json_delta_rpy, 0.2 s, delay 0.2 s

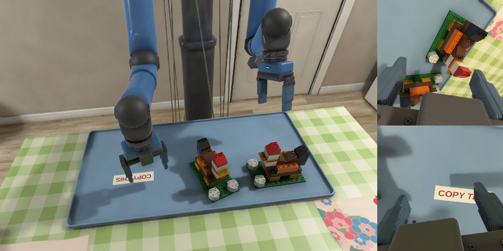R 540 -231 92, 0 0 -100, 33 -95 0, 94. L 421 162 200, 40 2 -92, 86 33 38, 94. Base. Camera 975 -134 674, -72 5 -69, 10 99 -4

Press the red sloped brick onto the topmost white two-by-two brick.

{"done": true}
